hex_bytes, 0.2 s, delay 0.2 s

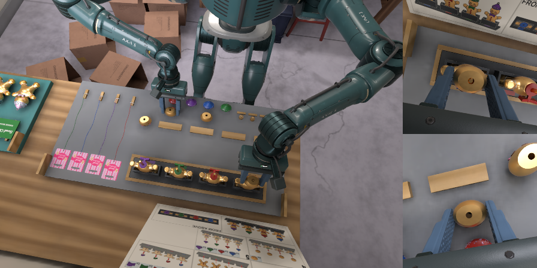R -108 706 357, -6 93 -37, -99 0 16, 44. L 147 616 94, -7 93 -36, -99 -1 16, 44. Base. Camera 746, 0 94 35, 100 -1 0

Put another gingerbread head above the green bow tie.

8227FF7AF800800800B07800800800800800800B05800800800
